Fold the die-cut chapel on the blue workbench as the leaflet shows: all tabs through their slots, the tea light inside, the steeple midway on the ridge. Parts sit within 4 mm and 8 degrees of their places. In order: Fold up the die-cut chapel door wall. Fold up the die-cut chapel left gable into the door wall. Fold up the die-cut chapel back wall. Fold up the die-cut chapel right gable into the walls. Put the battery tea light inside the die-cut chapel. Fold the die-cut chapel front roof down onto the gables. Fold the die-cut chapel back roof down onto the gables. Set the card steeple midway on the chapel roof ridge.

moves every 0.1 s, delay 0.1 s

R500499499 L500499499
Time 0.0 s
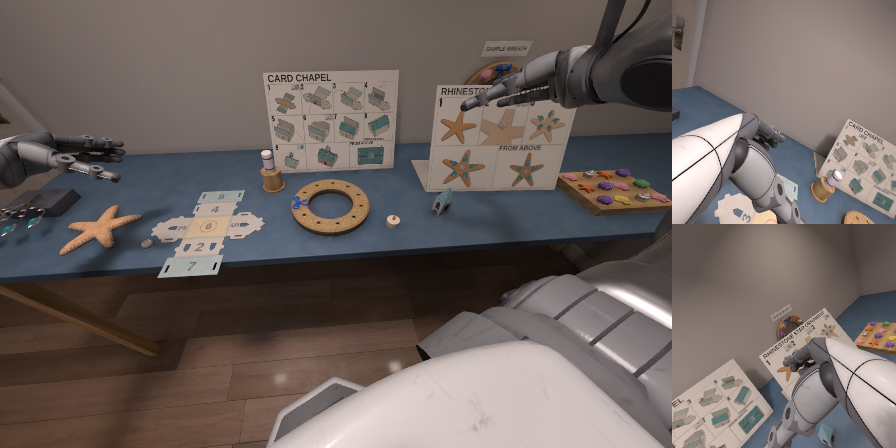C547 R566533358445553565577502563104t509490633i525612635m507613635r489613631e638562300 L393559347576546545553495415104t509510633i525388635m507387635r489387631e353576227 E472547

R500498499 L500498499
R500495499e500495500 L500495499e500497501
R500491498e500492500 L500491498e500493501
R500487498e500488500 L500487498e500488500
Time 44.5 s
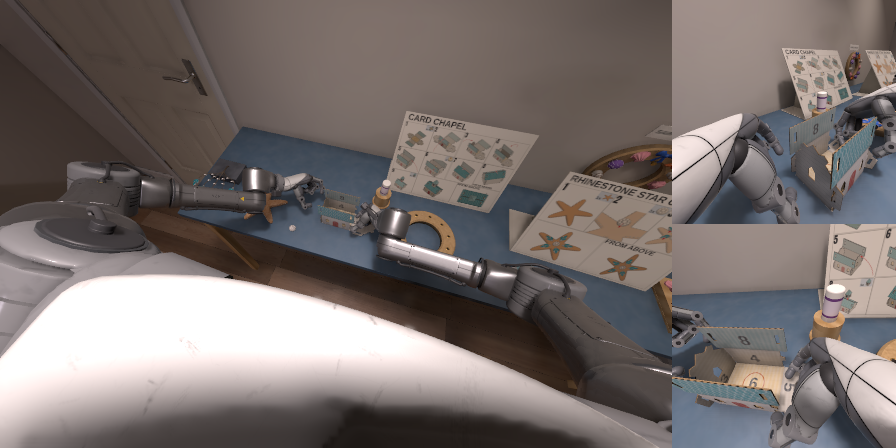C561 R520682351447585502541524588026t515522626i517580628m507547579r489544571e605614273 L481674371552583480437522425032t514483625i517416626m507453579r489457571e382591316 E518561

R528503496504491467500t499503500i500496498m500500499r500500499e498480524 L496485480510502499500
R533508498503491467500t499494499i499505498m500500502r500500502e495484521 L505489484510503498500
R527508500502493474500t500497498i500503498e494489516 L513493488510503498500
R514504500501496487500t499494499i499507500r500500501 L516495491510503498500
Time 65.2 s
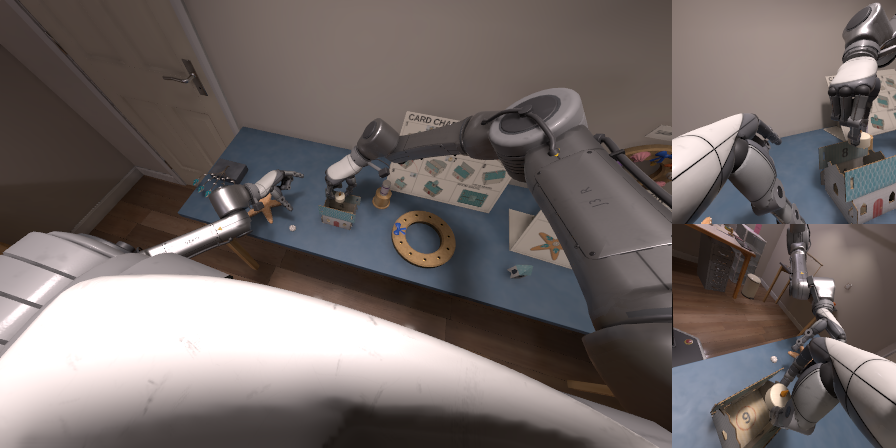C561 R503654362499600499402499478019t514525634i516570635m507548568r489547560e576558316 L466658368559579514474535410073t509510633i517388634m506453580r489457571e374611273 E518561

Rt499511498
Rt499512498
Rt499512498
Rt499512497
Rt499512497
Rt499512497
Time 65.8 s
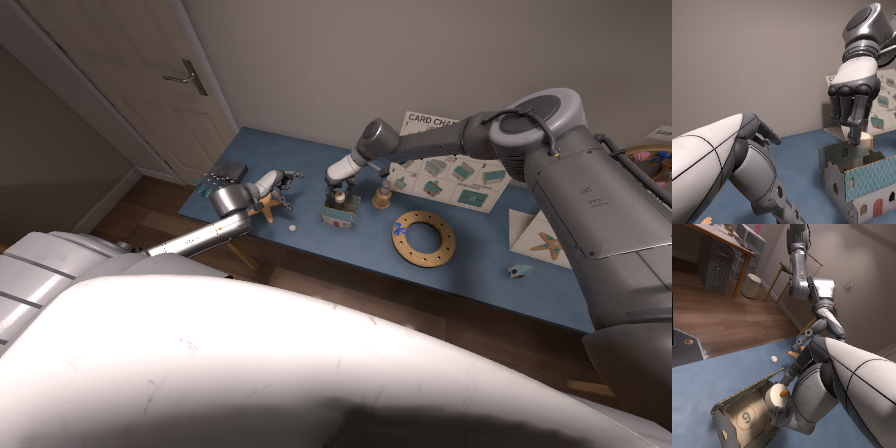C561 R503654362499600499402499478019t514525634i516570635m507548568r489547560e576558316 L466658368559579514474535410073t509510633i517388634m506453580r489457571e374611273 E518561

Rt499512498
Rt499511498
Rt499512498
Rt499512497
Rt499512497
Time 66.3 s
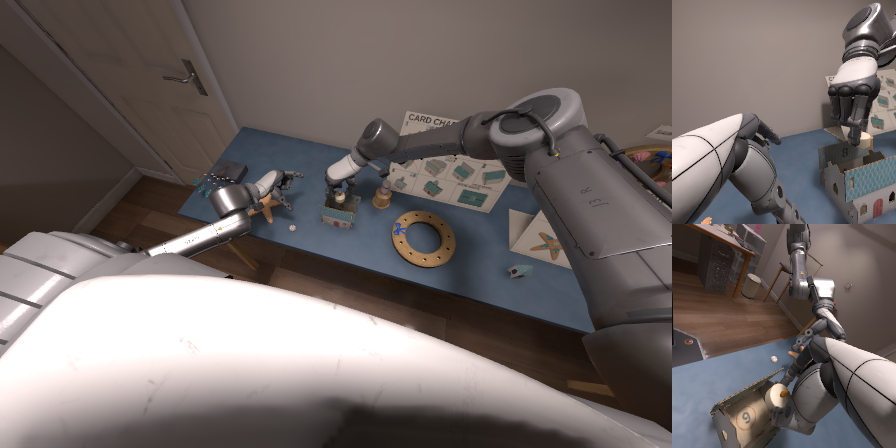C561 R503654362499600499402499478019t514525634i516570635m507548568r489547560e576558316 L466658368559579514474535410073t509510633i517388634m506453580r489457571e374611273 E518561

Rt499512497
Rt499512498
Rt499512498
Rt499512498
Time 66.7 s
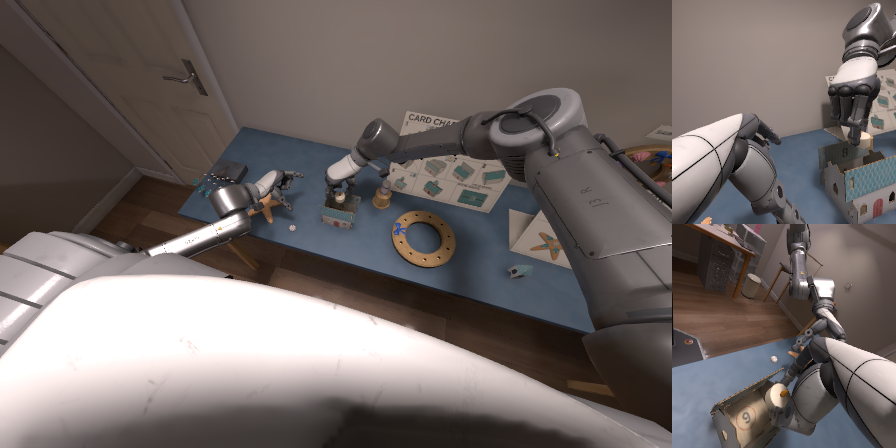C561 R503654362499600499402499478019t514525634i516570635m507548568r489547560e576558316 L466658368559579514474535410073t509510633i517388634m506453580r489457571e374611273 E518561

Rt499512497
Rt499512497
Rt499512497
Rt499511498
Rt499512498
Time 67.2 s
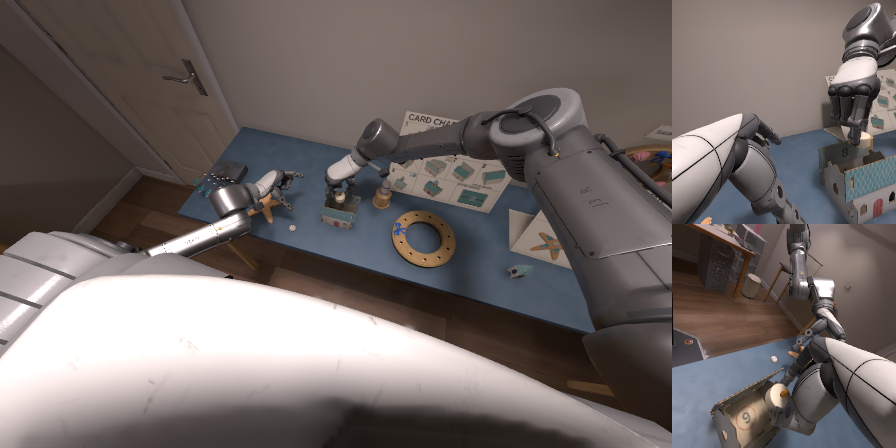C561 R503654362499600499402499478019t514525634i516570635m507548568r489547560e576558316 L466658368559579514474535410073t509510633i517388634m506453580r489457571e374611273 E518561

Rt499512498
Rt499512498
Rt499512497
R500502498t499512497
R501509498501503502500t499512497
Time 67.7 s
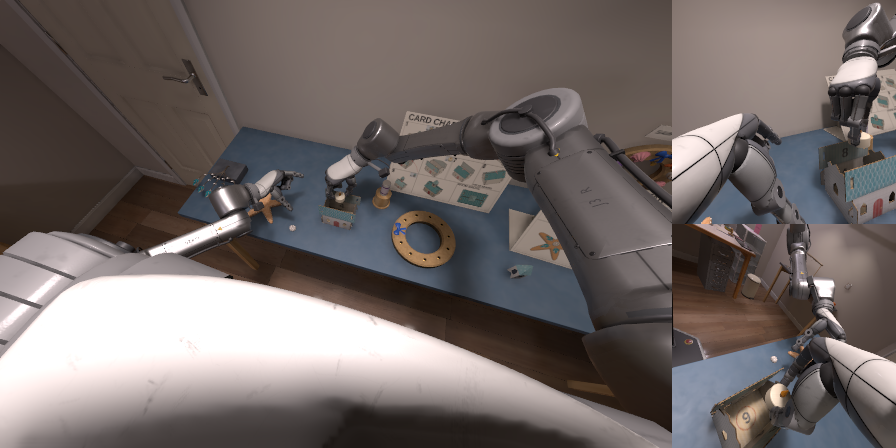C561 R503654362499600499402499478019t514525634i516570635m507548568r489547560e576559316 L466658368559579514474535410073t509510633i517388634m506453580r489457571e374611273 E518561

R502519498502505503500t498512498
R502529498t498512498
R501535498t498512498
R500537498t498512497
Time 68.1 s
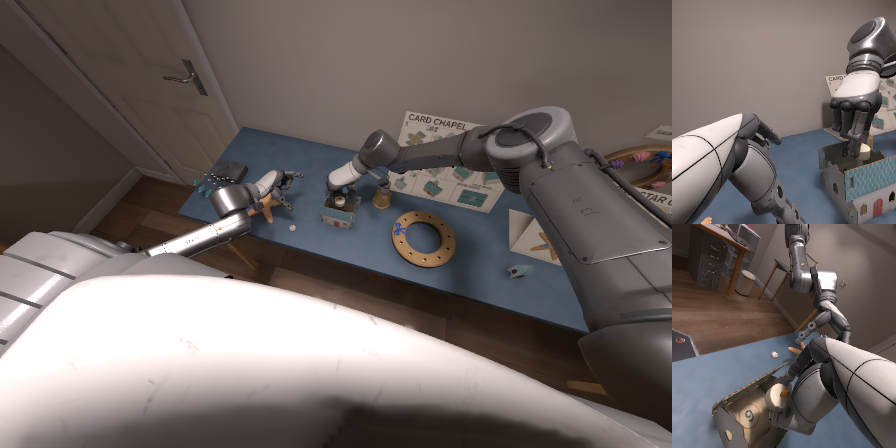C561 R503665361496600501402496483019t514525634i516570635m507548568r489547560e575570314 L466658368559579514474535410073t509510633i517388634m506453580r489457571e374611273 E518561

R500536499t498512497
R500531498t498512497
R500525498t498512497
R501519499t498512497
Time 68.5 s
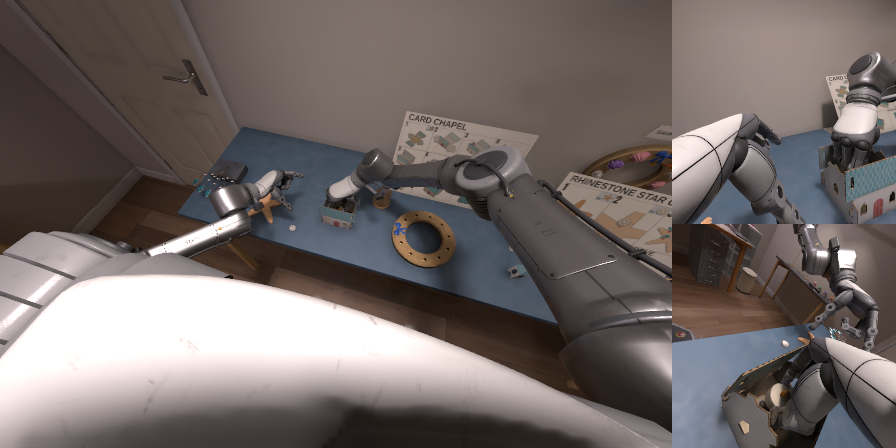C561 R503680361496600500402496483019t514525634i516570635m507548568r489547560e570583310 L466658368559579514474535410073t509510633i517388634m506453580r489457571e374611273 E518561

R501513499t498512498
R501508498t498512498
R501504498t498512498
R500501498t498512497
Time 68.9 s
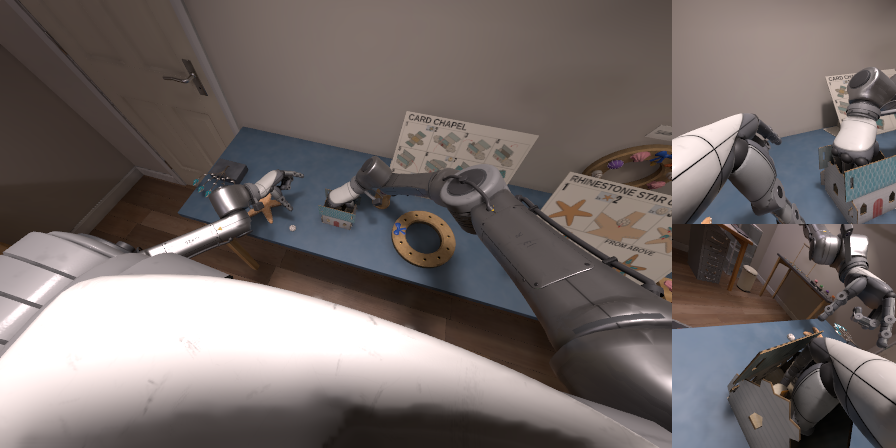C561 R504685361496600501402496483019t514525634i516570635m507548568r489547560e567588308 L466658368559579514474535410073t509510633i517388634m506453580r489457571e374611273 E518561

Rt498512497
Rt498512497
Rt498512497
Rt498512497
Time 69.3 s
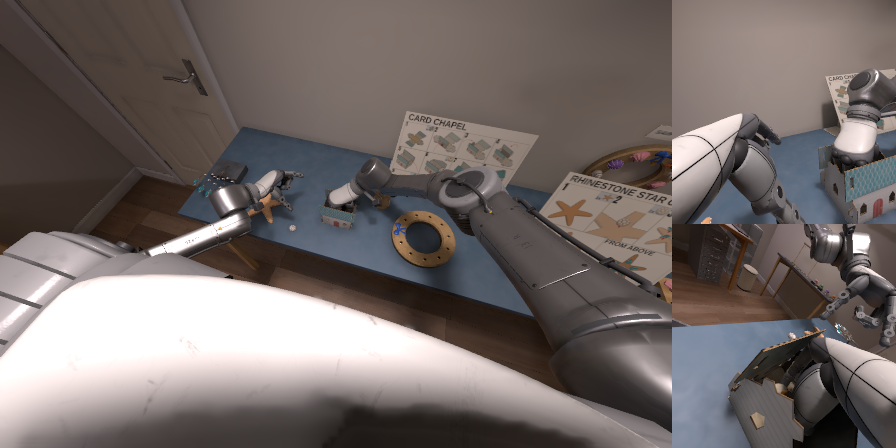C561 R503686361496600501402496483019t514525634i516570635m507548568r489547560e567588308 L466658368559579514474535410073t509510633i517388634m506453580r489457571e374611273 E518561

Rt498512498
R502498498t498512498
Rt498512498
Rt498512497
Rt498512497
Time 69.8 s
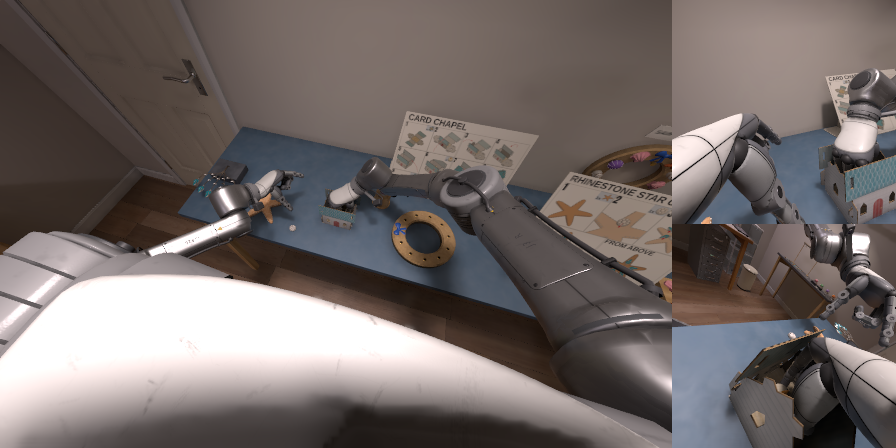C561 R504686361496600501402496483019t514525634i516570635m507548568r489547560e567588308 L466658368559579514474535410073t509510633i517388634m506453580r489457571e374611273 E518561

Rt498512497
R501499498t498512497
Rt498512498
Rt498512498
Rt498512498
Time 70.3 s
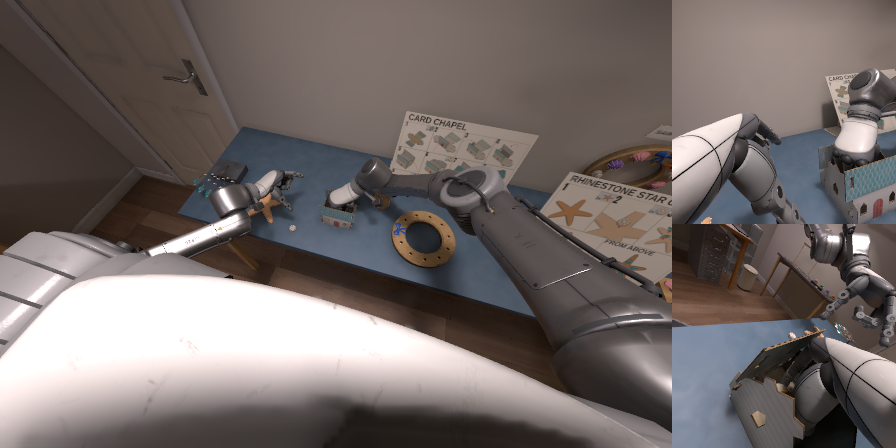C561 R504686361496600501402496483019t514525634i516570635m507548568r489547560e567588308 L466658368559579514474535410073t509510633i517388634m506453580r489457571e374611273 E518561

Rt498512497
Rt498512497i502490498
Rt498512497
Rt498512497
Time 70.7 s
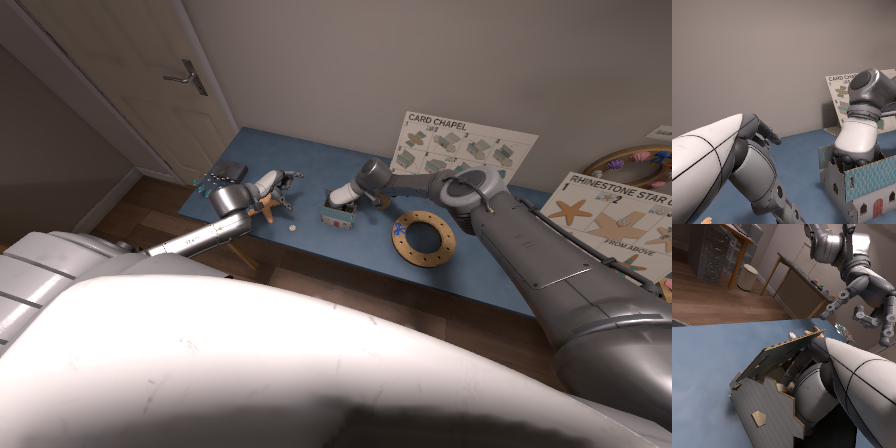C561 R504686361496600501402496483018t514525634i516571636m507548568r489547560e567588308 L466658368559579514474535410073t509510633i517388634m506453580r489457571e374611273 E518561

Rt497511498i501488497
Rt497511498
Rt498511498
Rt498511497i502489497
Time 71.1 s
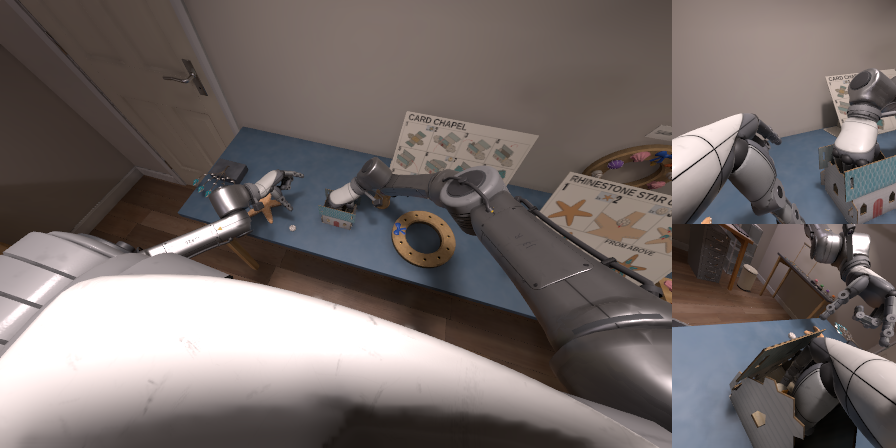C561 R504686361496600501402496483018t514525634i516571636m507548568r489547560e567588308 L466658368559579514474535410073t509510633i517388634m506453580r489457571e374611273 E518561

Rt497511497
Rt497511497
Rt498512497
Rt497512497
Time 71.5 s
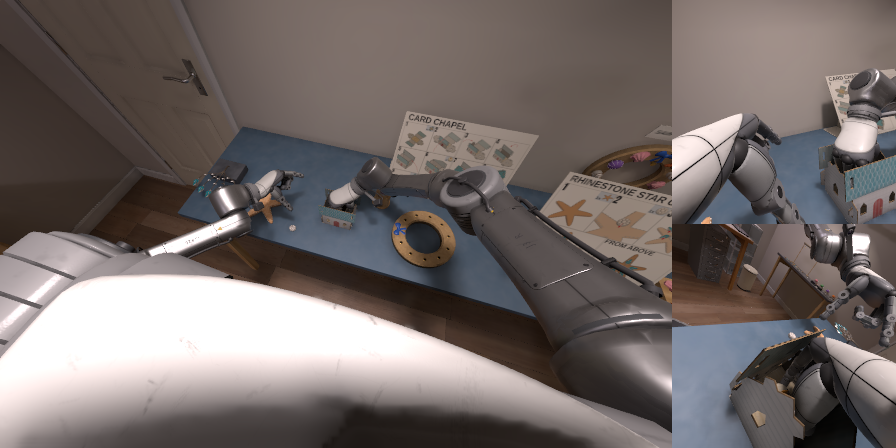C561 R504686361496600501402496483018t514525633i517570636m507548568r489547560e567588308 L466658368559579514474535410073t509510633i517388634m506453580r489457571e374611273 E518561

Rt497512498
Rt497511498
Rt497512498
Rt498512497
Rt498512497
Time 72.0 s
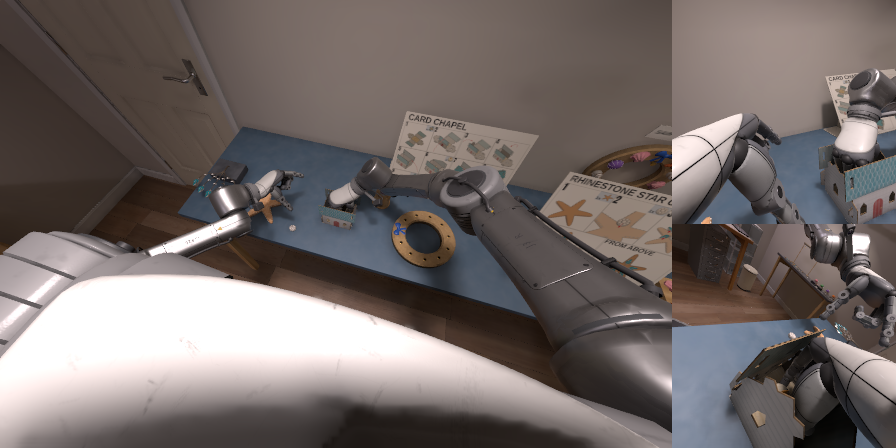C561 R504686361496600501402496483019t514525634i517570636m507548568r489547560e567588308 L466658368559579514474535410073t509510633i517388634m506453580r489457571e374611273 E518561

Rt498512497
Rt498512497
Rt498512497
Rt498511498
Rt498511498
Rt498511498
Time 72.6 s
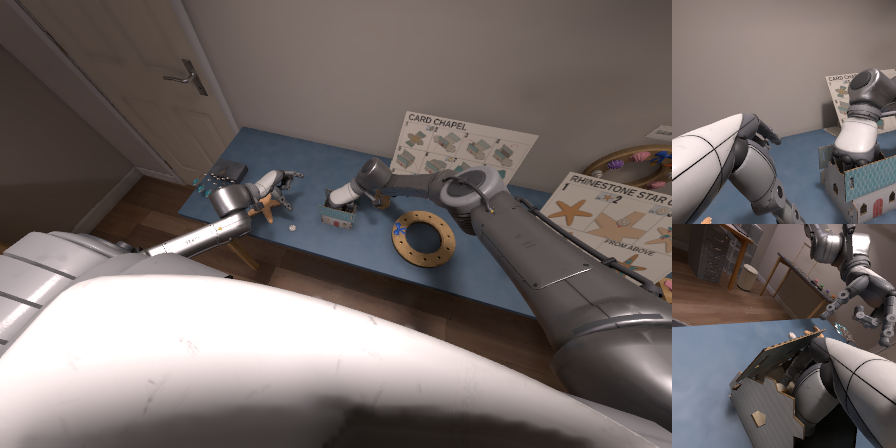C561 R504686361496600501402496483019t514525634i517570636m507548568r489547560e567588308 L466658368559579514474535410073t509510633i517388634m506453580r489457571e374611273 E518561

Rt498512497
Rt498512497
Rt498512497
Rt498511498
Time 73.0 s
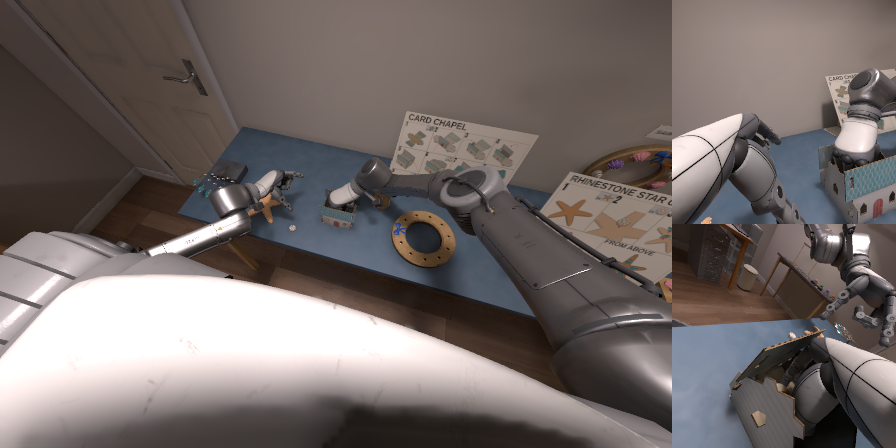C561 R504686361496600501402496483018t514525633i517570636m507548568r489547560e567588308 L466658368559579514474535410073t509510633i517388634m506453580r489457571e374611273 E518561

Rt498511498
Rt498512498
Rt498512497
Rt498512497
Rt498512497
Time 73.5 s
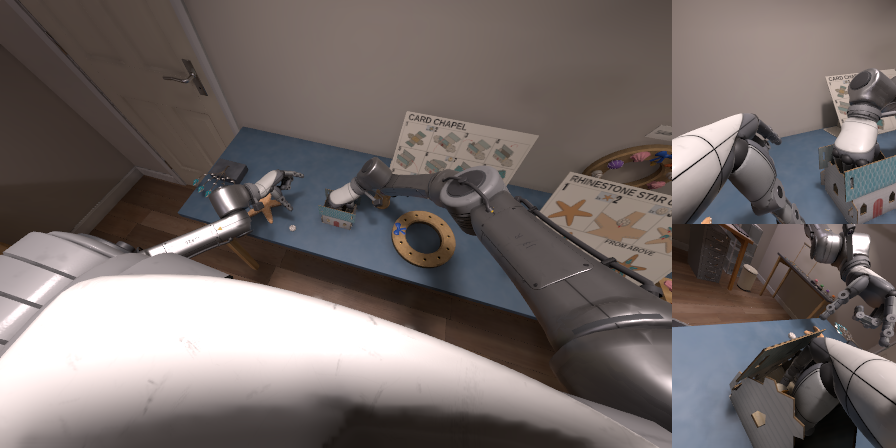C561 R504686361496600501402496483018t514525634i517570636m507548568r489547560e567588308 L466658368559579514474535410073t509510633i517388634m506453580r489457571e374611273 E518561

Rt498511498
Rt498511498
Rt498512498
Rt498512497
Rt498512497
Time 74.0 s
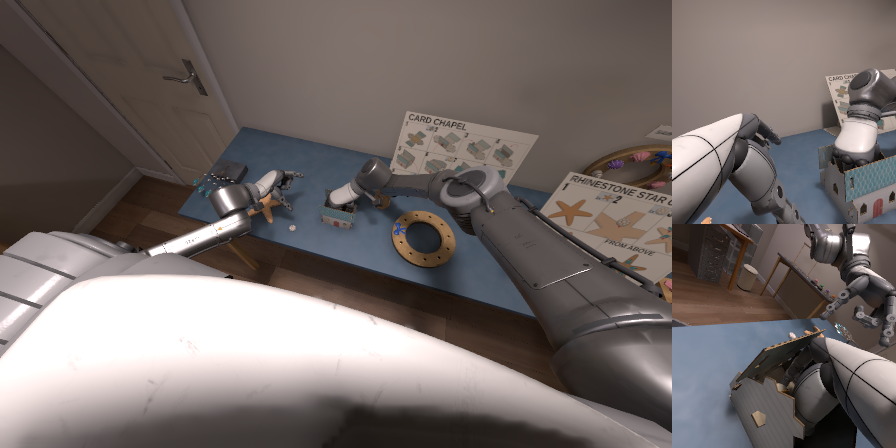C561 R504686361496600501402496483019t514525634i517570636m507548568r489547560e567588308 L466658368559579514474535410073t509510633i517388634m506453580r489457571e374611273 E518561

Rt498512497
Rt498511498
Rt498511498
Rt498512498
Rt498512497
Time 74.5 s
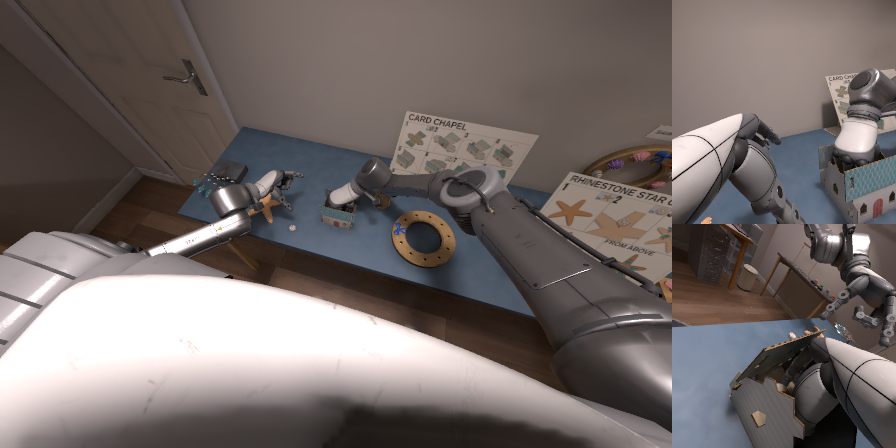C561 R504686361496600501402496483019t514525634i517570636m507548568r489547560e567588308 L466658368559579514474535410073t509510633i517388634m506453580r489457571e374611273 E518561

Rt498512497
Rt498512497
Rt498511498
Rt498511498
Rt498512498
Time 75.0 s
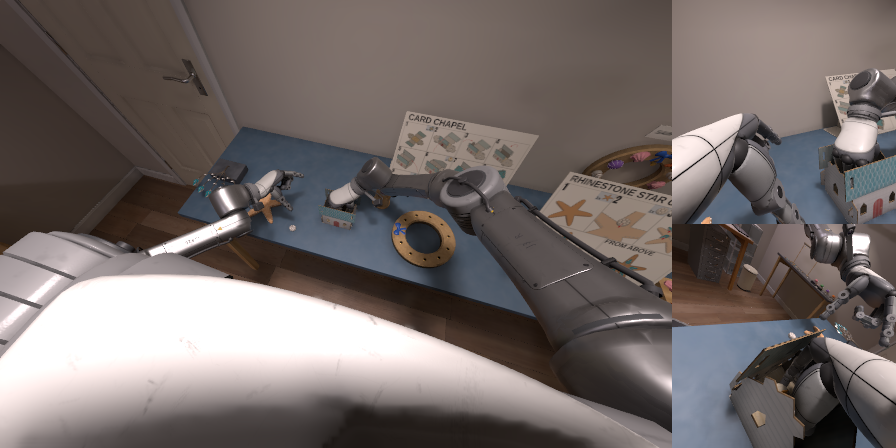C561 R504686361496600501402496483019t514525634i517570636m507548568r489547560e567588308 L466658368559579514474535410073t509510633i517388634m506453580r489457571e374611273 E518561

Rt498512497
Rt498512497
Rt498512497
Rt498512497
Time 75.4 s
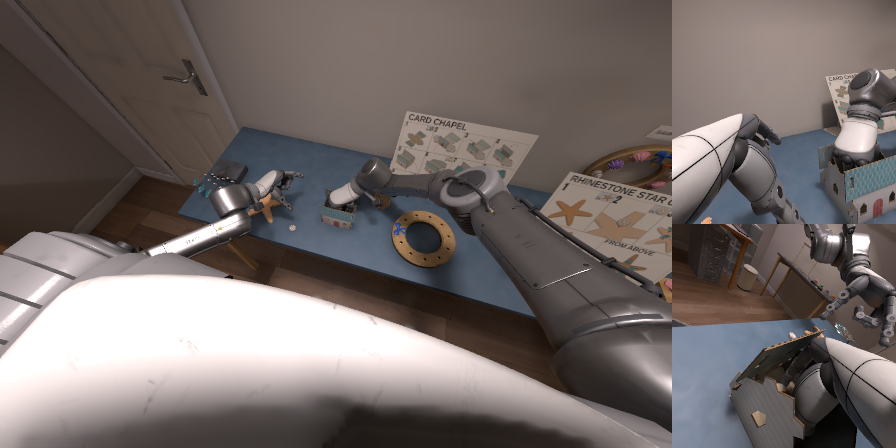C561 R504686361496600501402496483018t514525634i517570636m507548568r489547560e567588308 L466658368559579514474535410073t509510633i517388634m506453580r489457571e374611273 E518561

Rt498511498
Rt498511498
Rt498511498
Rt498512497
Rt498512497
Rt498512497
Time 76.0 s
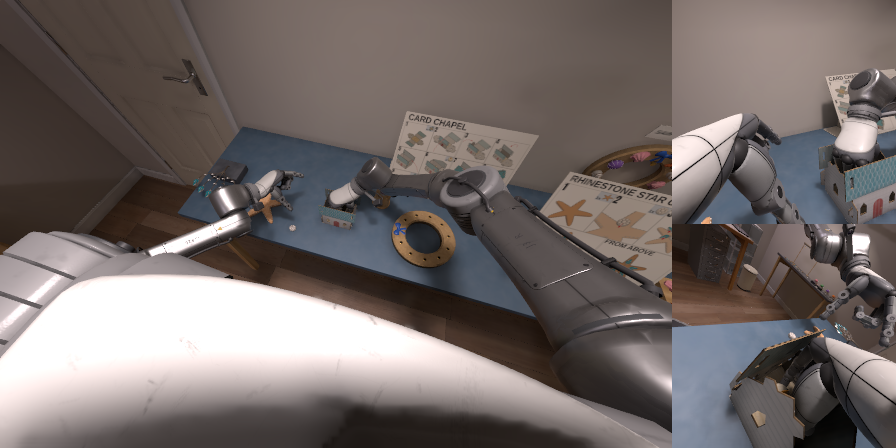C561 R504686361496600501402496483018t514525634i517570636m507548568r489547560e567588308 L466658368559579514474535410073t509510633i517388634m506453580r489457571e374611273 E518561

Rt498512498
Rt498511498
Rt498512498
Rt498512497
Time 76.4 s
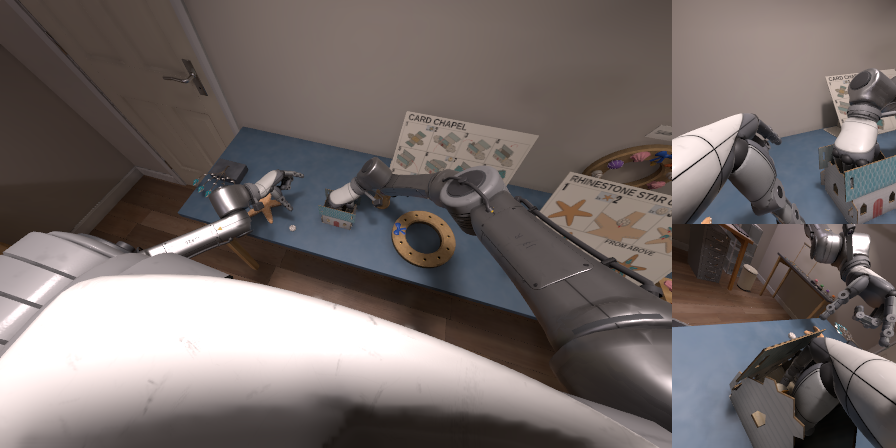C561 R504686361496600501402496483019t514525634i517570636m507548568r489547560e567588308 L466658368559579514474535410073t509510633i517388634m506453580r489457571e374611273 E518561

Rt498512497
Rt498512497
Rt498511497
Rt498511498
Rt498512498
Rt498512498
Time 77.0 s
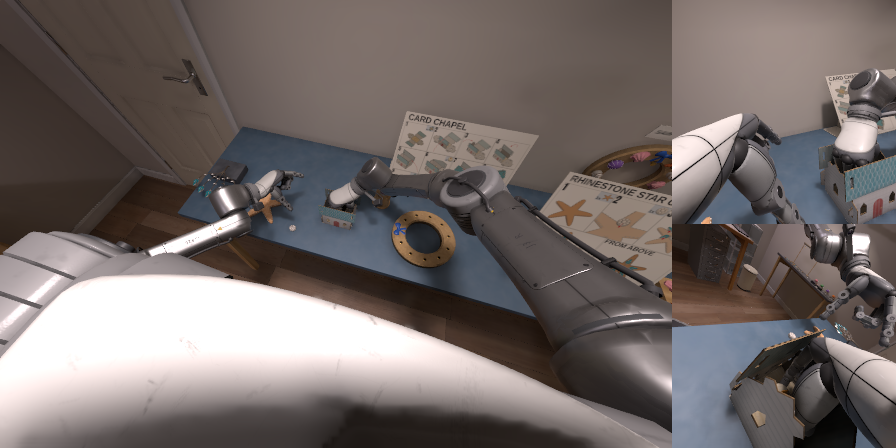C561 R504686361496600501402496483019t514525634i517570636m507548568r489547560e567588308 L466658368559579514474535410073t509510633i517388634m506453580r489457571e374611273 E518561

Rt498512497
Rt498512497
Rt498512497
Rt498511498
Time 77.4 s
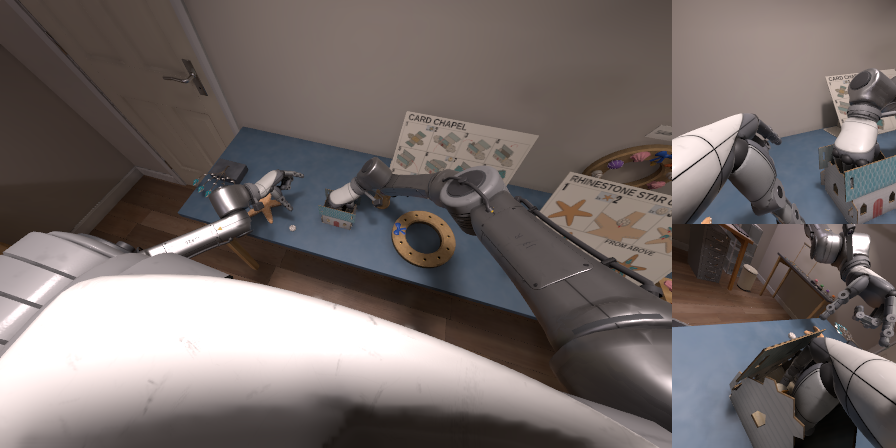C561 R504686361496600501402496483018t514525634i517570636m507548568r489547560e567588308 L466658368559579514474535410073t509510633i517388634m506453580r489457571e374611273 E518561

Rt498511498
Rt498512498
Rt498512497
Rt498512497
Rt498512497
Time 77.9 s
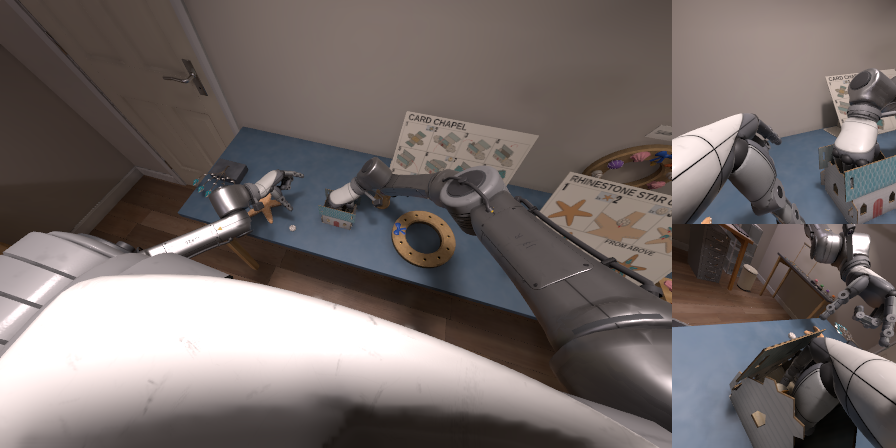C561 R504686361496600501402496483018t514525634i517570636m507548568r489547560e567588308 L466658368559579514474535410073t509510633i517388634m506453580r489457571e374611273 E518561

Rt498512498
Rt498512498
Rt498512498
Rt498512497
